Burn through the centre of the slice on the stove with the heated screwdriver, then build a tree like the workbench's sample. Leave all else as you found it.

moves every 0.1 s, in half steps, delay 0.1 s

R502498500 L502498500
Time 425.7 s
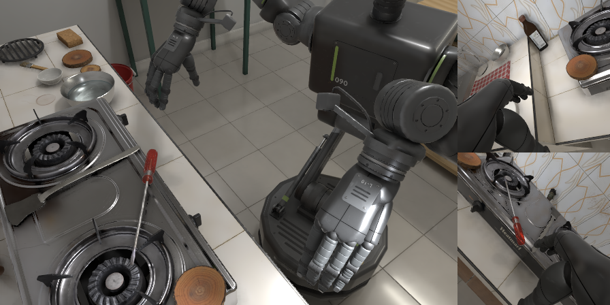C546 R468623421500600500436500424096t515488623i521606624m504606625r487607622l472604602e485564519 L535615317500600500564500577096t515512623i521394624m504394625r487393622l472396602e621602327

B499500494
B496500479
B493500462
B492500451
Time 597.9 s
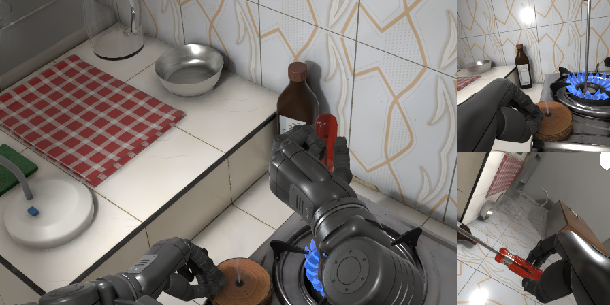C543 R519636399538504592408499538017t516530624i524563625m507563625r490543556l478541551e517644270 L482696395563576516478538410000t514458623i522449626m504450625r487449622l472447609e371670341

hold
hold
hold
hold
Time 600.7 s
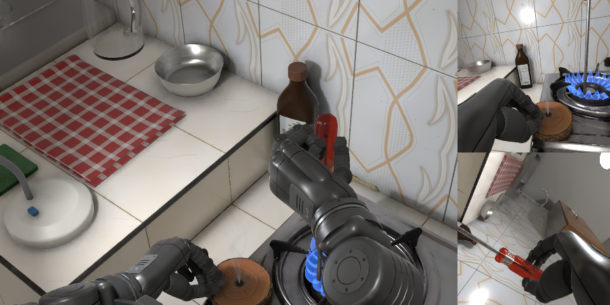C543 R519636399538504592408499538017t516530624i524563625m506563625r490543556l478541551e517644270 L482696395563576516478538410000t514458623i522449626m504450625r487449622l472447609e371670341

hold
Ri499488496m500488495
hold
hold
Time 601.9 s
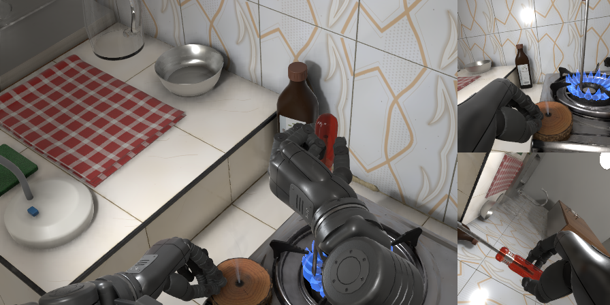C543 R519636399538504592408499538017t516531624i525563626m505563625r490543556l478541551e517644270 L482696395563576516478538410000t514458623i522449626m504450625r487449622l472447609e371670341

hold
R501496498499500498500
R501496498499500496500
R501496496499500496500
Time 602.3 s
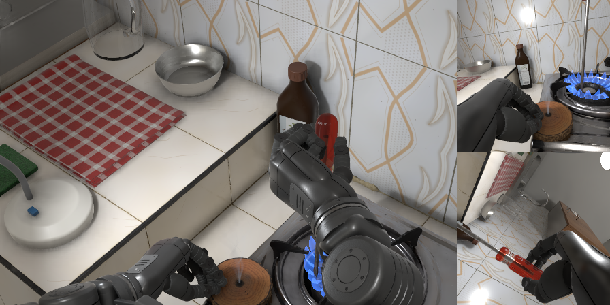C543 R519636399538504592408501538017t516531624i525563626m505563625r490543556l478541551e517644270 L482696395563576516478538410000t514458623i522449625m504450625r487449622l472447609e371670341

Li499503499
hold
hold
hold
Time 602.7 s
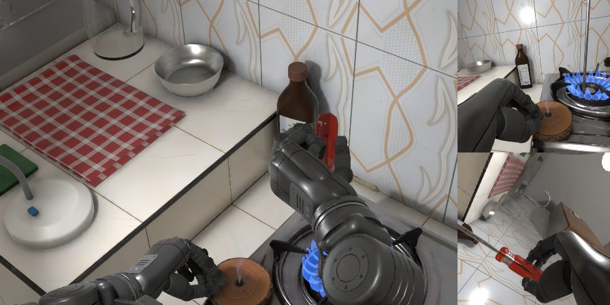C543 R519636399539504592408502538017t516531624i525563626m505563625r490543556l478541551e517643270 L482696395563576516478538410000t514458623i522449625m504450625r487449622l472447609e371670341

hold
hold
hold
hold
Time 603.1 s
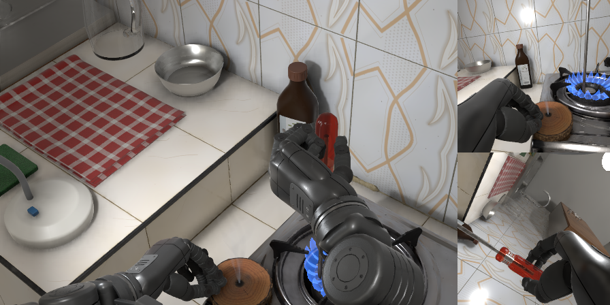C543 R519636399539504592408502538017t516531624i525563626m505563625r490543556l478541551e517643270 L482696395563576516478538410000t514458623i522449625m504450625r487449622l472447609e371670341

hold
hold
hold
hold
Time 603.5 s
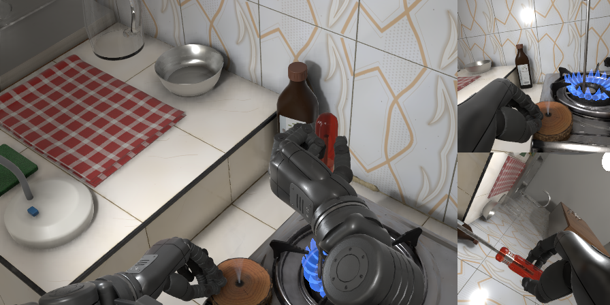C543 R519636399539504592408502538017t516531624i525563626m505563625r490543556l478541551e517643270 L482696395563576516478538410000t514458623i522449626m504450625r487449622l472447609e371670341

Rt500525490
hold
hold
hold
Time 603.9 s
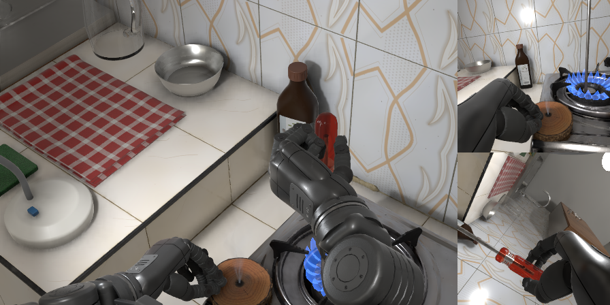C543 R519636399539504592408502538017t515531624i525563625m505563625r490543556l478541551e517643270 L482696395563576516478538410000t514458623i522449625m504450625r487449622l472447609e371670341

hold
hold
hold
hold
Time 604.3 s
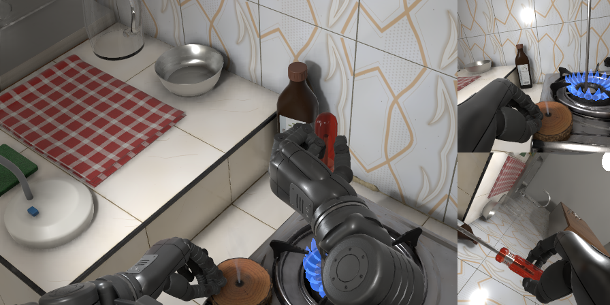C543 R519636399539504592408502538017t515531624i525563625m505563625r490543556l478541551e517643270 L482696395563576516478538410000t514458623i522449625m504450625r487449622l472447609e371670341

hold
hold
hold
hold
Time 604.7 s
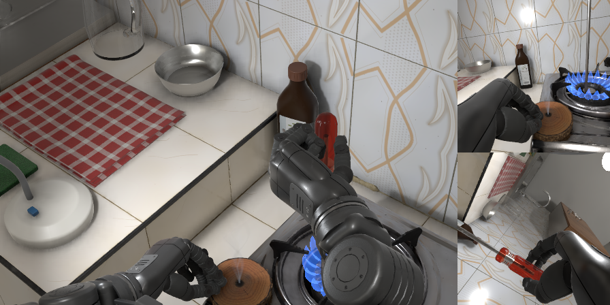C543 R519636399539504592408502538017t515531624i525563625m505563625r490543556l478541551e517643270 L482696395563576516478538410000t514458623i522449626m504450625r487449622l472447609e371670341

hold
hold
hold
hold
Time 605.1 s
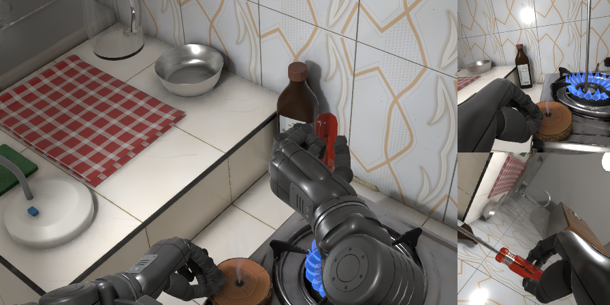C543 R519636399539504592408502538017t515531624i525563625m505563625r490543556l478541551e517643270 L482696395563576516478538410000t514458623i522449625m504450625r487449622l472447609e371670341

hold
hold
hold
hold
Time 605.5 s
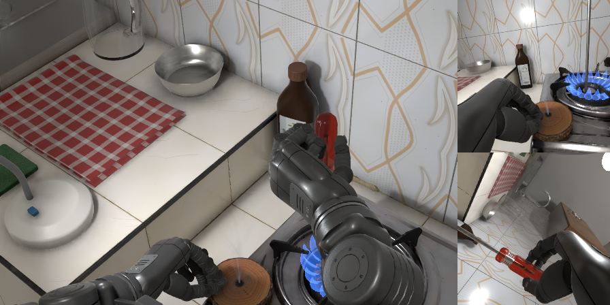C543 R519636399539504592408502538017t515531624i525563625m505563625r490543556l478541551e517643270 L482696395563576516478538410000t514458623i522449626m504450625r487449622l472447609e371670341

hold
hold
hold
Rt501525491i497488496m501488495
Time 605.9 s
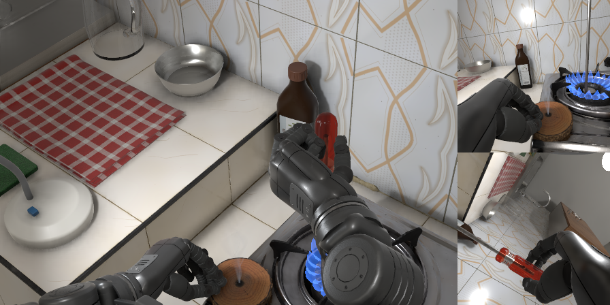C543 R519636399539504592408502538017t515531624i525563625m505563625r490543556l478541551e517643270 L482696395563576516478538410000t514458623i522449625m504450625r487449622l472447609e371670341

hold
hold
hold
hold
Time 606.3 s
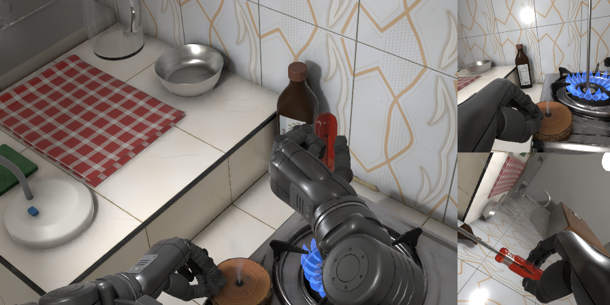C543 R519636399539504592408502538017t515531624i523563625m507563625r490543556l478541551e517643270 L482696395563576516478538410000t514458623i522449626m504450625r487449622l472447609e371670341

hold
hold
hold
hold
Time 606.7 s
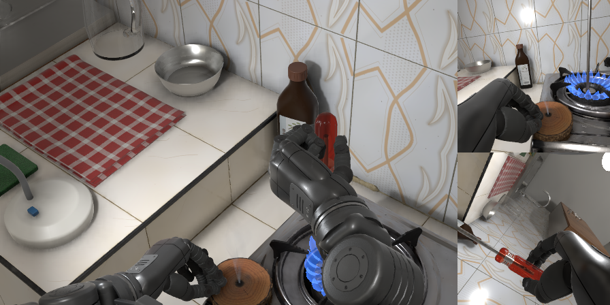C543 R519636399539504592408502538017t515531624i523563625m507563625r490543556l478541551e517643270 L482696395563576516478538410000t514458623i522449626m504450625r487449622l472447609e371670341

hold
hold
hold
hold
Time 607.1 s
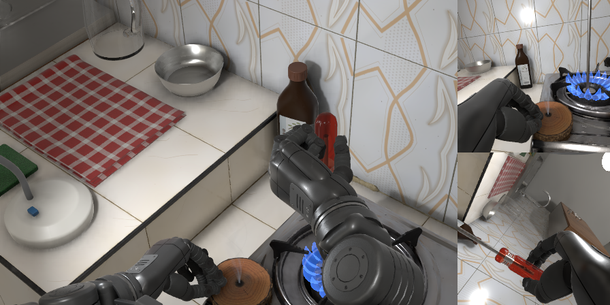C543 R519636399539504592408502538017t515531624i523563625m507563625r490543556l478541551e517643270 L482696395563576516478538410000t514458623i522449626m504450625r487449622l472447609e371670341

hold
hold
hold
hold
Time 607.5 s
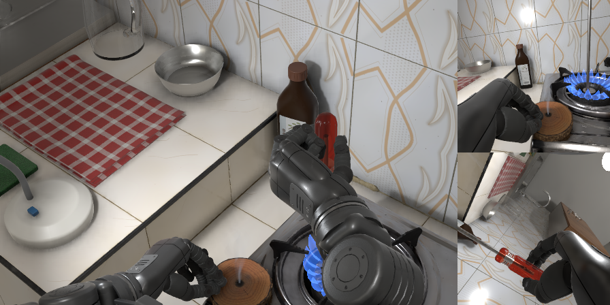C543 R519636399539504592408502538017t515531624i523563625m507563625r490543556l478541551e517643270 L482696395563576516478538410000t514458623i522449625m504450625r487449622l472447609e371670341

hold
hold
hold
hold
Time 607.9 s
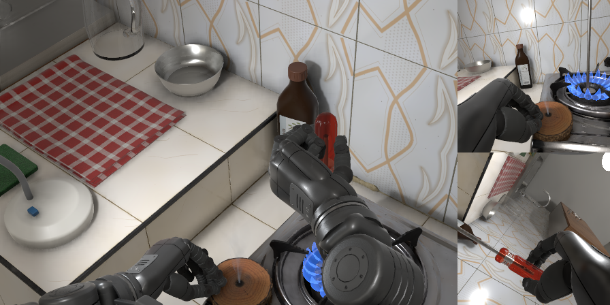C543 R519636399539504592408502538017t515531624i523563625m507563625r490543556l478541551e517643270 L482696395563576516478538410000t514458623i522449626m504450625r487449622l472447609e371670341

hold
hold
hold
hold
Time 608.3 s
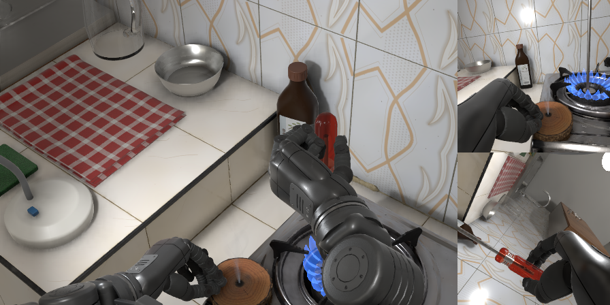C543 R519636399539504592408502538017t515531624i523563625m507563625r490543556l478541551e517643270 L482696395563576516478538410000t514458623i522449626m504450625r487449622l472447609e371670341

hold
hold
hold
hold
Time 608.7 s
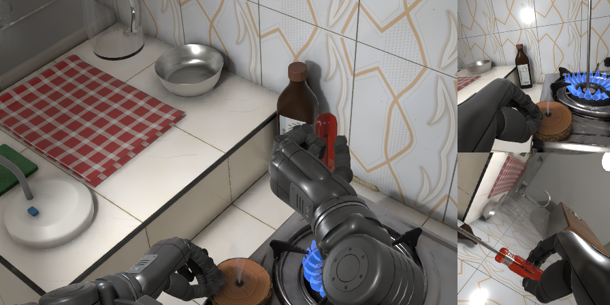C543 R519636399539504592408502538017t515531624i523563625m507563625r490543556l478541551e517643270 L482696395563576516478538410000t514458623i522449626m504450625r487449622l472447609e371670341

Li500502499
hold
hold
hold
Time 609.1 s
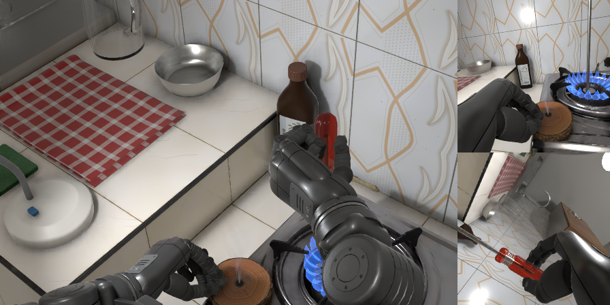C543 R519636399539504592408502538017t515531624i523563625m507563625r490543556l478541551e517643270 L482696395563576516478538410000t514458623i522449625m504450625r487449622l472447609e371670341

Rt502525491i499488496m498487494
hold
hold
hold
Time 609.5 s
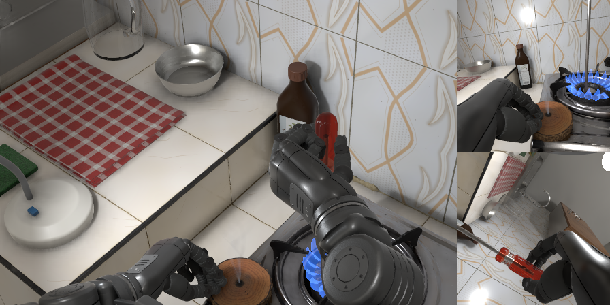C543 R519636399539504592408502538017t515531624i524563625m505563625r490543556l478541551e517643270 L482696395563576516478538410000t514458623i522449625m504450625r487449622l472447609e371670341

hold
Li499503500
hold
hold
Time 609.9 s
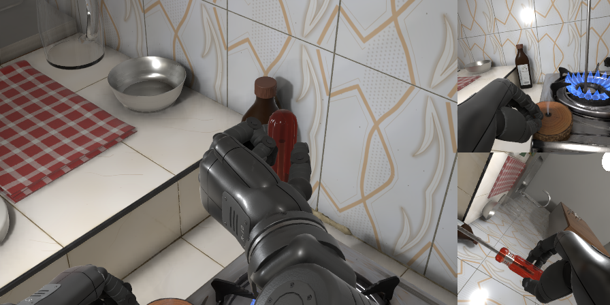C537 R515590366542504590409502542017t515531624i524563625m505563625r490543556l478541551e508598237 L478651364563576514474538411000t514458623i522449626m504450625r487449622l472447609e365624314

hold
Li500503499
hold
hold
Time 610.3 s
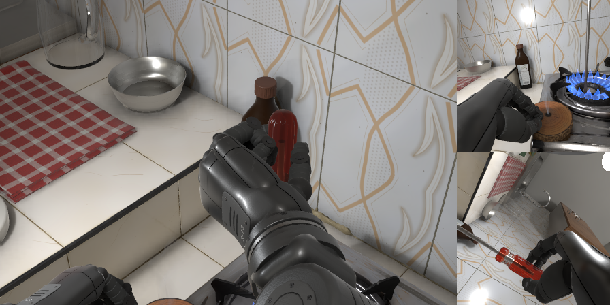C537 R515590366542504590409502542017t515531624i524563625m505563625r490543556l478541551e508598237 L478651364563576514474538411000t514458623i522449626m504450625r487449622l472447609e365624314

hold
hold
hold
hold
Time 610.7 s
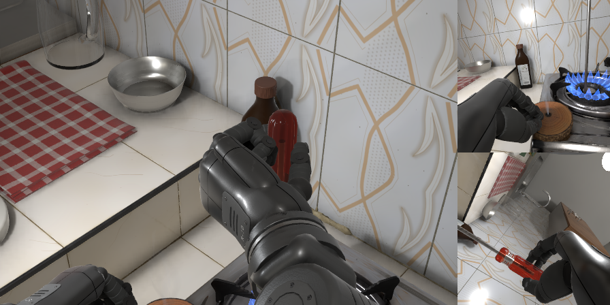C537 R515590366542504590409502542017t515531624i524563625m505563625r490543556l478541551e508598237 L478651364563576514474538411000t514458623i522449626m504450625r487449622l472447609e365624314

hold
hold
hold
hold
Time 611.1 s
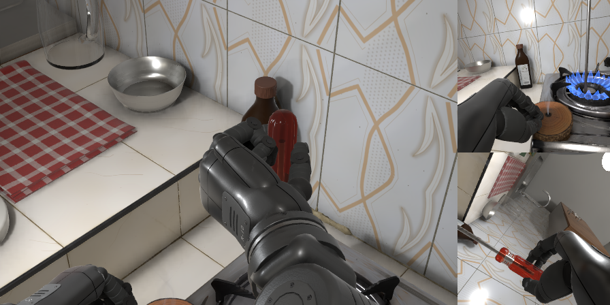C537 R515590366542504590409502542017t515531624i524563625m505563625r490543556l478541551e508598237 L478651364563576514474538411000t514458623i522449626m504450625r487449622l472447609e365624314

hold
hold
hold
hold
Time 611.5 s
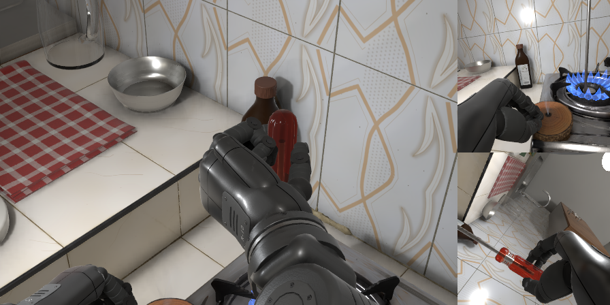C537 R515590366542504590409502542017t515531624i524563625m505563625r490543556l478541551e508598237 L478651364563576514474538411000t514458623i522449626m504450625r487449622l472447609e365624314

hold
hold
hold
hold
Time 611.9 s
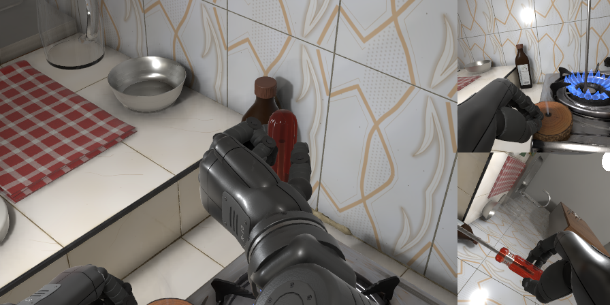C537 R515590366542504590409502542017t515531624i524563625m505563625r490543556l478541551e508598237 L478651364563576514474538411000t514458623i522449626m504450625r487449622l472447609e365624314

hold
hold
hold
hold
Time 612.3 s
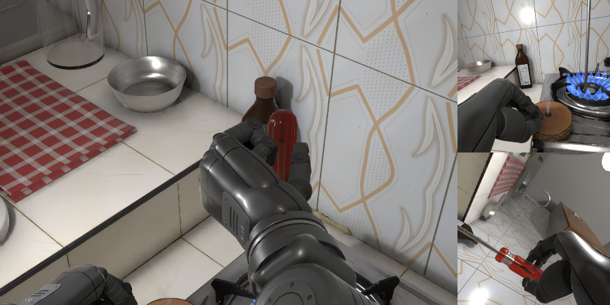C537 R515590366542504590409502542017t515531624i524563625m505563625r490543556l478541551e508598237 L478651364563576514474538411000t514458623i522449626m504450625r487449622l472447609e365624314

hold
hold
hold
hold
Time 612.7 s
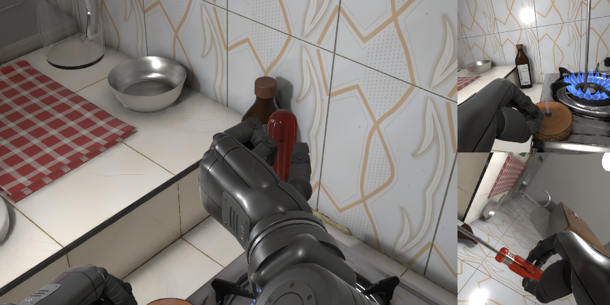C537 R515590366542504590409502542017t515531624i524563625m505563625r490543556l478541551e508598237 L478651364563576514474538411000t514458623i522449626m504450625r487449622l472447609e365624314

hold
hold
hold
hold
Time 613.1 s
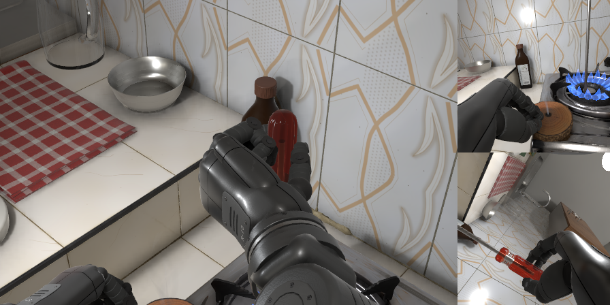C537 R515590366542504590409502542017t515531624i524563625m505563625r490543556l478541551e508598237 L478651364563576514474538411000t514458623i522449626m504450625r487449622l472447609e365624314

hold
hold
hold
hold
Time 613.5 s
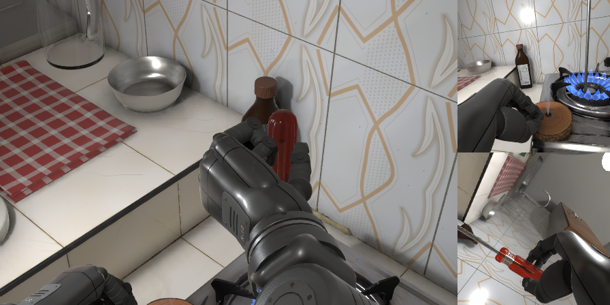C537 R515590366542504590409502542017t515531624i524563625m505563625r490543556l478541551e508598237 L478651364563576514474538411000t514458623i522449626m504450625r487449622l472447609e365624314

hold
hold
hold
hold
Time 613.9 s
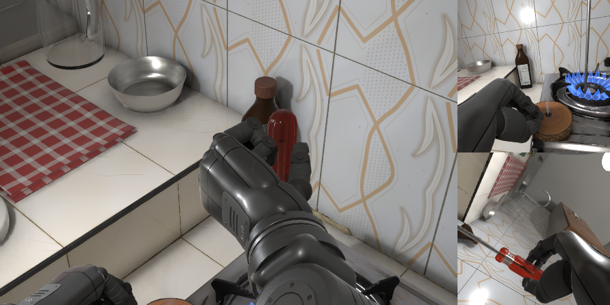C537 R515590366542504590409502542017t515531624i524563625m505563625r490543556l478541551e508598237 L478651364563576514474538411000t514458623i522449626m504450625r487449622l472447609e365624314

hold
hold
hold
hold
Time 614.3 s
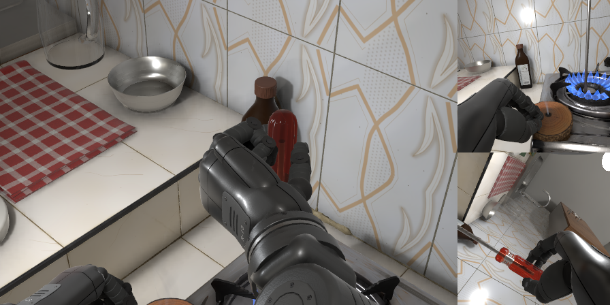C537 R515590366542504590409502542017t515531624i524563625m505563625r490543556l478541551e508598237 L478651364563576514474538411000t514458623i522449626m504450625r487449622l472447609e365624314

hold
hold
hold
Rt501525491i497487496m500488495
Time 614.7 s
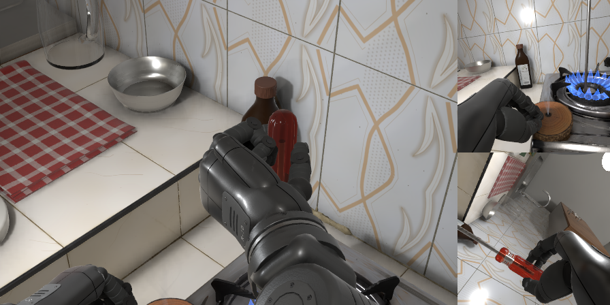C537 R515590366542504590409502542017t515531624i524563625m505563625r490543556l478541551e508598237 L478651364563576514474538411000t514458623i522449626m504450625r487449622l472447609e365624314

hold
hold
hold
hold
